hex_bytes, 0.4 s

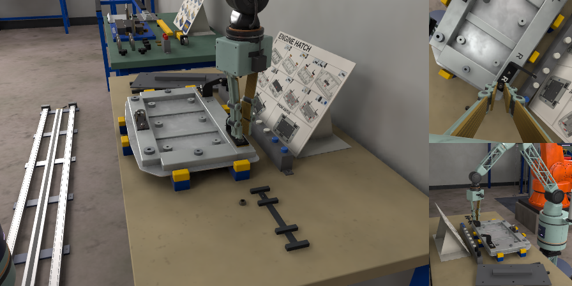R 72 448 902, 0 100 0, 75 0 66, 20. Camera 558, 0 48 88, 100 0 0

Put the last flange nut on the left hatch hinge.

69E6B167C802806642D74
